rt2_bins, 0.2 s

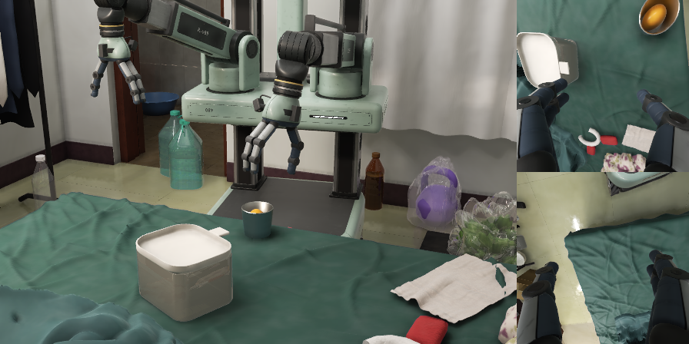R 454 -352 288, 0 0 -100, 26 97 0, 126, tips 0 -75 146, 12 74 147, -12 74 147. L 715 118 217, 22 -14 -96, -80 54 -26, 100, tips 0 59 145, 12 -58 146, -12 -58 147. Camera 1955 406 647, -92 -23 -33, -25 97 0

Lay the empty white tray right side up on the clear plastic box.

1 128 128 128 128 128 128 0 128 128 128 128 128 128 128 128 128 128 128 128 128 128 128 51 128 128 128 128 128 128 128 128 128
